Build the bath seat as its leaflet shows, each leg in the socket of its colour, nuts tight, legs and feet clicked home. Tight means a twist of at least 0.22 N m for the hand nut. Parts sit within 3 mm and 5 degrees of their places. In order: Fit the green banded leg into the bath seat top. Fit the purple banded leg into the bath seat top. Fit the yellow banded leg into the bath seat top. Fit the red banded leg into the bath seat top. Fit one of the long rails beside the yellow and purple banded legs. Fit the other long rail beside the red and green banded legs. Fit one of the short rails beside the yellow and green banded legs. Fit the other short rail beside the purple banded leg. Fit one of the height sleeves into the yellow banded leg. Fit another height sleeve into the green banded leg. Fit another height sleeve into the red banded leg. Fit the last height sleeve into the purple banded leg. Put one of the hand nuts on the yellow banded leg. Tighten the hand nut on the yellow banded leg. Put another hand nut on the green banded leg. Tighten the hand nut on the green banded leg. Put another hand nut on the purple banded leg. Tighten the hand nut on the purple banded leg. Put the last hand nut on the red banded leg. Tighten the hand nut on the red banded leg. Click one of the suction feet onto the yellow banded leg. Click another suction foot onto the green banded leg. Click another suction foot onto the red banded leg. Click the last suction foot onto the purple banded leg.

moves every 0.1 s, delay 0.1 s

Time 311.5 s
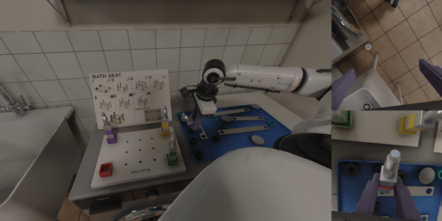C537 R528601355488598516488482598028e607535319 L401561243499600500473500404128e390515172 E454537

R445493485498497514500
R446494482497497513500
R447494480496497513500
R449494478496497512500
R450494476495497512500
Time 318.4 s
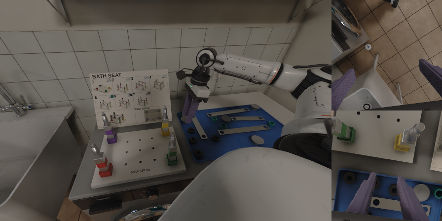C537 R531597366487599497480500598042e601537325 L401561243500600500473500404128e390515172 E454537

R549507533503499487500
R549507533503499487500
R548508532503500487500
R548509532504500488500
R548509533504500488500
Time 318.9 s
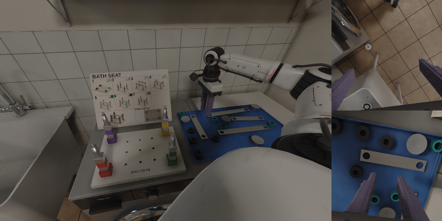C537 R557601384510599502479500598042e600538326 L401561243500600500473500404128e391515172 E454537

R548509533503500488500
R547509532503499489500
R547510532503499490500
R547511533503499490500
R546513533503500491500
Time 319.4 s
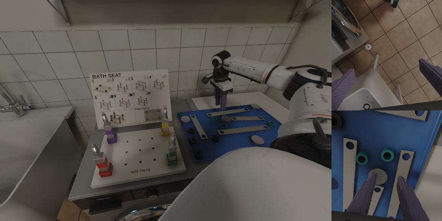C537 R584606401529596505479501598042e596540329 L401561243499600500473500404128e390515172 E454537

R542514530503500492500e488505510
R538513527503499493500e487505510
R531511523502499494500e486505510
R523511518502499496500
R514507513
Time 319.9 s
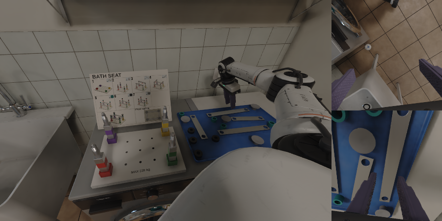C537 R603612414539592508478501598042e589543334 L401561243500600500473500404128e391515172 E454537

R506504506
R501501502501500499500
hold
hold
hold
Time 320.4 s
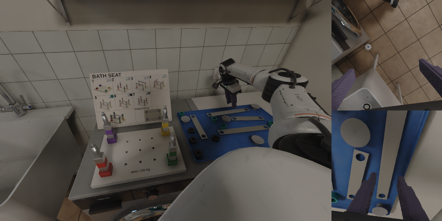C537 R604613415540591509478500598042e588544335 L401561243499600500473500404128e391515172 E454537

R500511500
R500522500
R499525500500501500500
R499522500
R500516500
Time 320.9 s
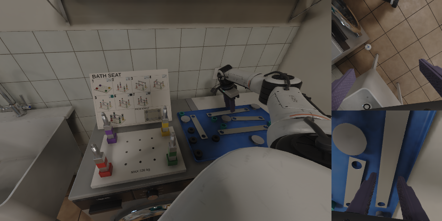C537 R604623415540591508479500598042e585547336 L401561243500600500473500404128e391515172 E454537

R500510500
R500507500
R500505500
hold
hold
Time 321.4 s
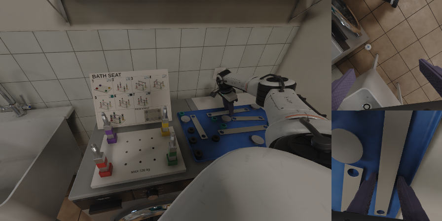C537 R604627415540591508479500598042e584548336 L401561243500600500473500404128e391515172 E454537

hold
R500499500500500500460
R500500500500500500460
R500500500500500500460
R500500500500500500460
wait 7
Re499496501
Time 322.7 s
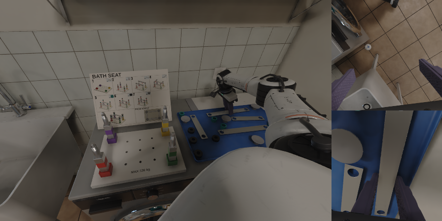C537 R604627415540591508479500598034e584548336 L401561243499600500473500404128e390515172 E454537

hold
Re499493501
R500500500
Re499494501
hold
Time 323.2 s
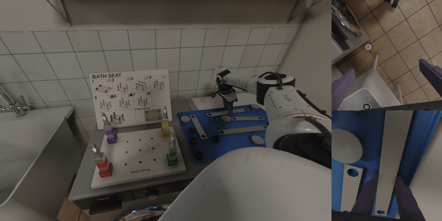C537 R604627415540591508479500598034e583545337 L401561243500600500473500404128e391515172 E454537

Re499492501
Re497491501
hold
Re497491502
Re496491502
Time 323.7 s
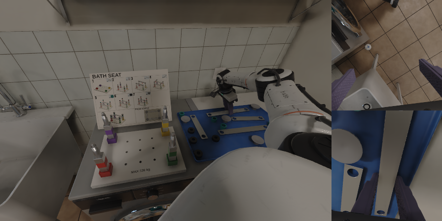C537 R604627415540591509479500598034e582541338 L401561243499600500473500404128e391515172 E454537

hold
Re496493501
hold
hold
hold
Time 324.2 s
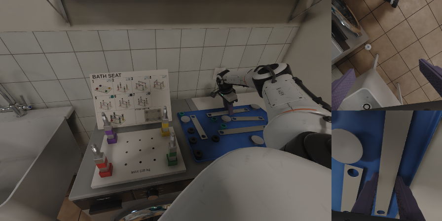C537 R604627415540591508479500598034e581539339 L401561243500600500473500404128e391515172 E454537

R500487500
R498472500e514494493
R490461496500500501500e519494491
R482456492499501502500e518495490
R472456488499501503500
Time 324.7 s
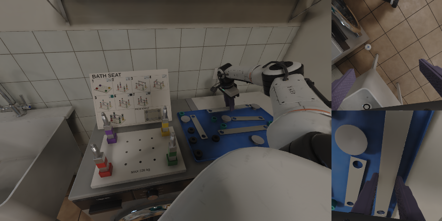C537 R601614414539592509479500598034e588536335 L401561243500600500473500404128e390515172 E454537

R465461485499501504500
R459466484498501504500
R456470482498501504500
R452473481498501504500
R452476480498501503500
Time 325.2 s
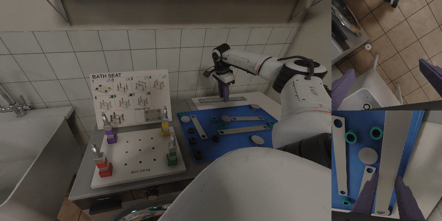C537 R581595406532594507481500598034e591534333 L401561243499600500473500404128e390515172 E454537

R450479480498501503500
R449482480498501503500e488487505
R449483480499501503500
R449484480
R449486479499500501500
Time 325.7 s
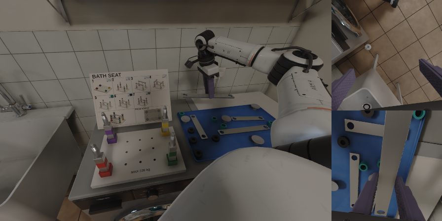C537 R554584395528596505483500598034e584528336 L401561243499600500473500404128e391515172 E454537

R449487479
R450488479
R450489479499500500500
R450490480500500499500e466484508
R449491480500500498500
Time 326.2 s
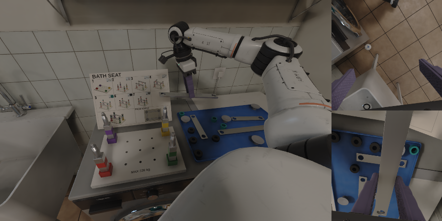C537 R527577384528596504483501598034e569521341 L401561243499600500473500404128e390515172 E454537

R449492479500500498500e459482504
R450493479501500497500e457481501
R451493480501500497500e454484499
R450495480501500497500e452490497
R450497480501499497500e449488492
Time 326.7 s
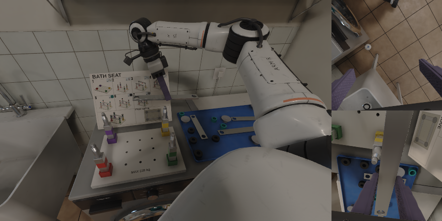C537 R499574373534594505483501599034e543513342 L401561243499600500473500404128e390515172 E454537

R451497480501499497500e448489488
R455499482501500497500e452496487
R461502484501499498500
R470504488501499499500
R478504492501500499500
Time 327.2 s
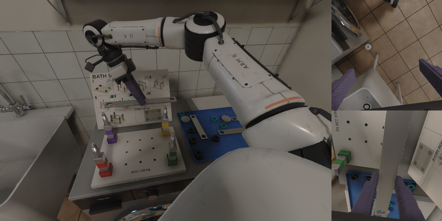C537 R475574363539592507482501598034e519512335 L401561243499600500473500404128e391515172 E454537

R488502496
hold
hold
R501499500
R500501499
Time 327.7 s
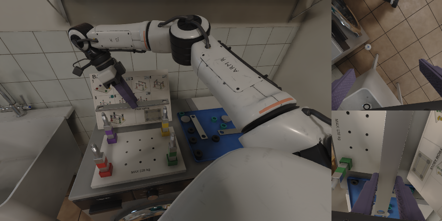C537 R471575361540591507482500598034e516512334 L401561243499600500473500404128e390515172 E454537

R500507499
R501514498
R501518499
R501518500
R500515500
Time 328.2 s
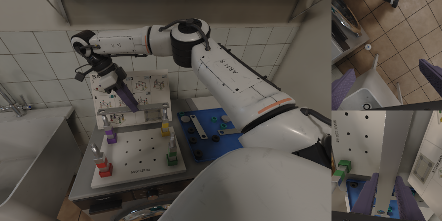C537 R471581361540591507482500598034e516515335 L401561243500600500473500404128e390515172 E454537

R500512500
R500510499
R500509500
R500508500
R500508500
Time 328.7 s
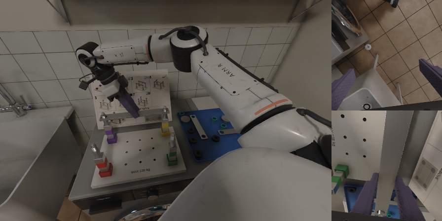C537 R471588361540591507482500598034e516518336 L401561243500600500473500404128e391515172 E454537

R500505500
hold
hold
R500505500
R500511500
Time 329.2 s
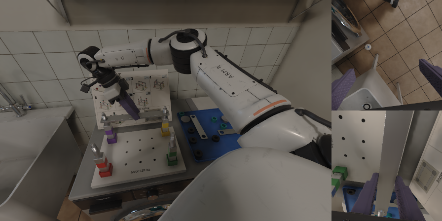C537 R471590361540591507482500598034e516519337 L401561243500600500473500404128e391515172 E454537

R500511500
R500508500
R500506499
R500504499
hold
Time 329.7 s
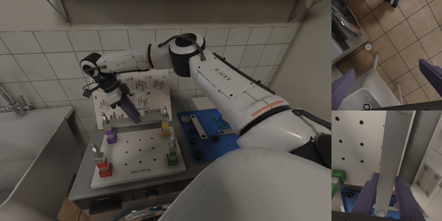C537 R471595361540591507482500598034e516521337 L401561243499600500473500404128e391515172 E454537

hold
hold
R500500500500500500510
R500500500500500500509
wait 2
R500493500
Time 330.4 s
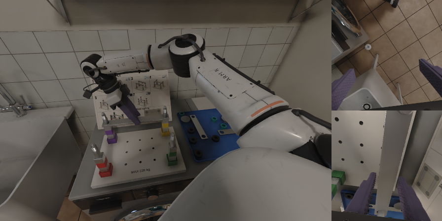C537 R471595361540591507482500598044e516521337 L401561243499600500473500404128e390515172 E454537

R500480500
R500466500
R500456500
R511460502499500501500
R532477506498500501500e536484507
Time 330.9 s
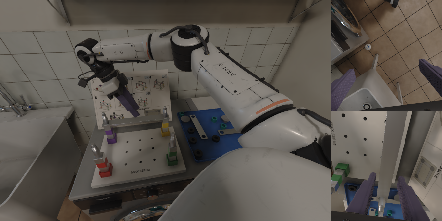C537 R471580361539592507482500598043e519514336 L401561243500600500473500404128e391515172 E454537

R548492511496500502500e549491513
R553500512495501503500e554498513
R552504511496501503500
R551506511496501502500
R551507511496501502500
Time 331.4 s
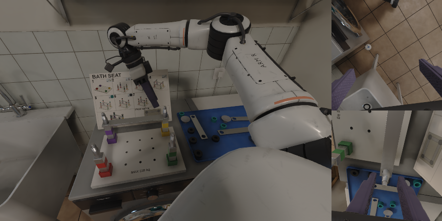C537 R497577366534594501483505598043e548513342 L401561243500600500473500404128e390515172 E454537

R552509511496501502500
R552510510496501501500
R552511509497501501500
R552512508
R552512506
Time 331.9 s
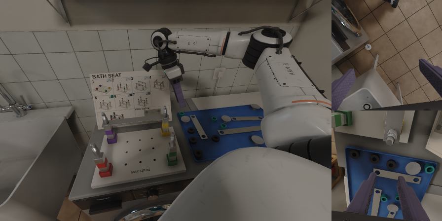C537 R526582372531595495484511598043e574522340 L401561243500600500473500404128e391515172 E454537

R552513505
R552513505500501499500
R552514504501501498500
R552515503
R552516502502500497500
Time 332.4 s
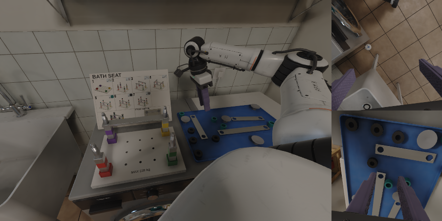C537 R554590374531595495485510598043e594535331 L401561243500600500473500404128e390515172 E454537

R551517502503500497500
R551518501503500497500
R552519500503500497500
R551520500504500496500e522515473
R549522500504500496500e521507472
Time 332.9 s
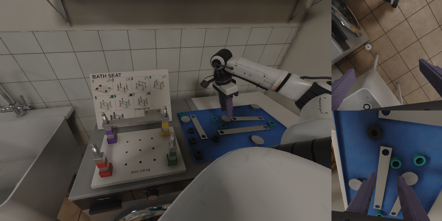C537 R583600375535594500485506599043e608547316 L401561243500600500473500404128e390515172 E454537

R546522500504500497500e517502476
R540522501503500498500
R532520500502500498500
R523517500502500498500
R514511500
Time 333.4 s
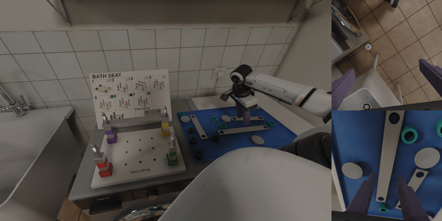C537 R604611375540592505485501599043e615548306 L401561243500600500473500404128e390515172 E454537

R506505500
hold
hold
hold
R500511500
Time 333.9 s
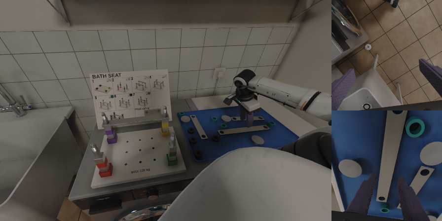C537 R607614375540591506485500599043e616548305 L401561243499600500473500404128e391515172 E454537

R500522500
R500525500e499503501
R500522500501500500500
R500516500
R500510500
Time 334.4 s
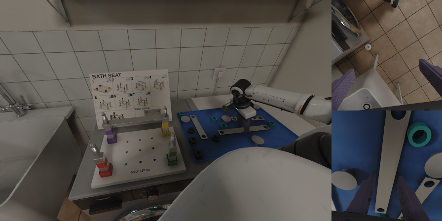C537 R607625375541591506486500599043e615549306 L401561243499600500473500404128e390515172 E454537

R500506500
R500504500
R500502500
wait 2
R500500500500500500460
R500500500500500500460
R500500500500500500460
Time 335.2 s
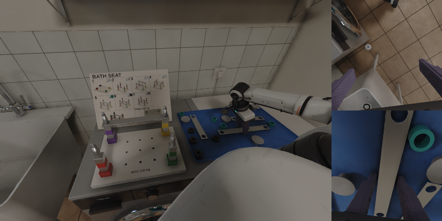C537 R607627375540591506485500599043e615549306 L401561243500600500473500404128e390515172 E454537

hold
R500500500500500500490
R500500500500500500490
R500498500500500500490
R500487500
R498474500
R489465501500500501500e499502501
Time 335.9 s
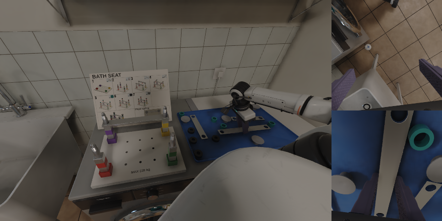C537 R607623375540591506486500599034e615548305 L401561243499600500473500404128e390515172 E454537

R478460503500499502500e496501507
R468460503500499502500e493497513
R462464501499499502500
R457468500500498503500
R455472499500498503500
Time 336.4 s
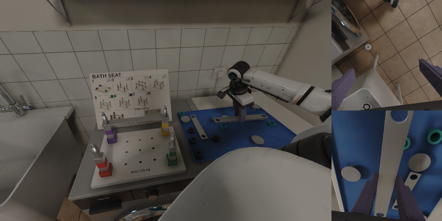C537 R592603376536593507484499599034e612547312 L401561243499600500473500404128e390515172 E454537

R453475499500499503500
R451478498500499503500
R450480496500498503500
R450481495500498503500
R450482493500499503500
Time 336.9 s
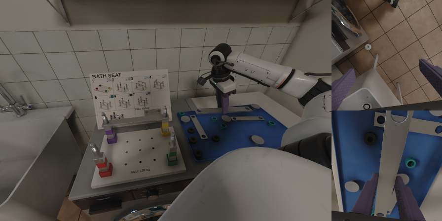C537 R565590374531595508481498598034e601540325 L401561243499600500473500404128e391515172 E454537

R450483491500499503500
R450485489
R450486487499499502500e471482519
R451487484e470480517
R452487482500499501500
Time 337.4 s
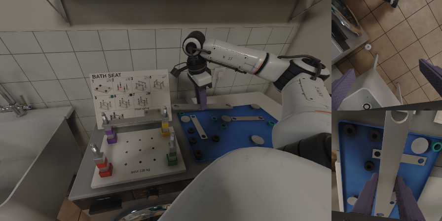C537 R538582368527596508479498598034e586531335 L401561243499600500473500404128e391515172 E454537

R454488479500499499500
R455489476e464480512
R456490473500500499500e462474508
R457491470500500498500e461467503
R459492468500501498500e459466499
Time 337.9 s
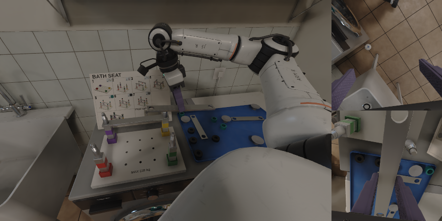C537 R513576355529595509479498598034e565517341 L401561243499600500473500404128e390515172 E454537

R461492467500501498500e457466495
R462493465500501497500e455473494
R462495464500501497500e453482494
R463497464500501497500e452488492
R464498466500501497500e453491490
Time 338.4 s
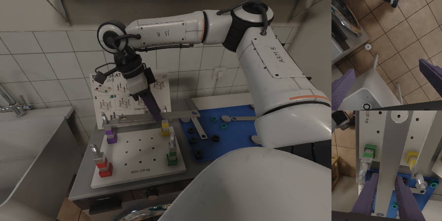C537 R492573336535593508481498598034e540505338 L401561243499600500473500404128e391515172 E454537

R466500469499501497500e456495489
R470502473499500498500
R477504479500500498500
R483504485
R491503493
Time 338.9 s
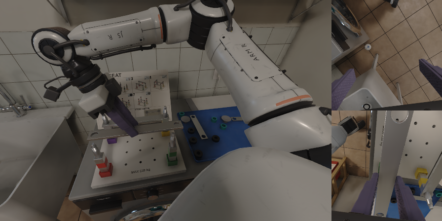C537 R476574322540591508482500598034e521504332 L401561243499600500473500404128e391515172 E454537

R497501498
hold
hold
R500507501
R500515501
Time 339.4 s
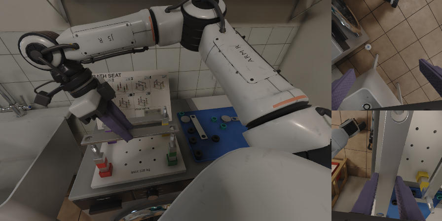C537 R474575321540591508482500598034e520504332 L401561243499600500473500404128e390515172 E454537

R501518501
R500517500
R500515500500501500500
R500513500
R500510500
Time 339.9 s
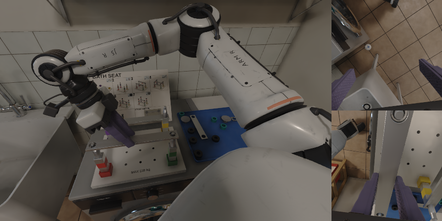C537 R474585321540591507482500598034e519509334 L401561243500600500473500404128e390515172 E454537

R500508500
R500508500
R500509500
hold
R500501500
